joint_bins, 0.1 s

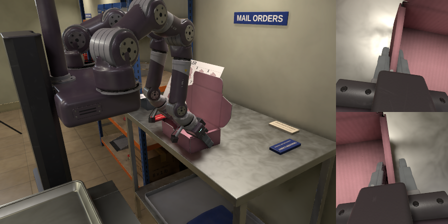R joints -18 60 41 92 22 -49 -2, 438 -131 26, 59 -10 -80, -4 -99 10, 27. L joints -17 69 21 104 11 -49 5, 448 102 31, 57 -3 -82, -5 -100 0, 13. Torso joints 929. Base. Camera -204 -871 560, 49 79 -37, 84 -54 -4

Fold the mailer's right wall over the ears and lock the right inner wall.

128 128 128 128 127 128 128 75 128 128 128 128 128 128 128 20 128 128 128 128
